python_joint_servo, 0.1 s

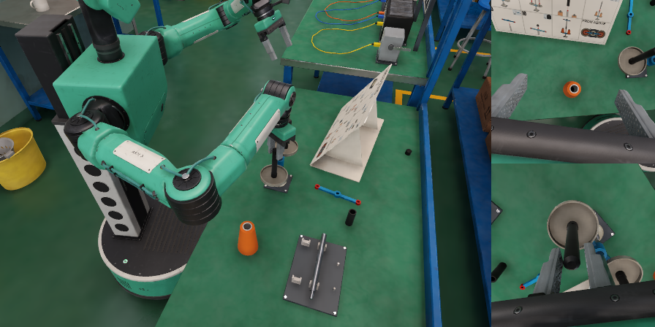R joints 98 35 -89 102 -83 94 -157, 568 -126 218, 0 0 -100, -70 71 0, 27. L joints 90 56 -56 117 -93 95 34, 562 248 372, 47 -21 -86, -42 -91 -1, 108. Torso joints 512. Base. Camera 580 -874 921, -10 70 -71, 99 12 -2
right.servo_j([1.706, 0.604, -1.549, 1.787, -1.446, 1.645, -2.732])
right.gripper.move(0.027)
left.servo_j([1.572, 0.977, -0.985, 2.036, -1.629, 1.654, 0.593])
left.gripper.move(0.108)
torso.move(0.512)
base.move(0.000, 0.000, 0.000)

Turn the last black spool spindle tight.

right.servo_j([1.707, 0.603, -1.549, 1.786, -1.445, 1.646, -2.724])
right.gripper.move(0.000)
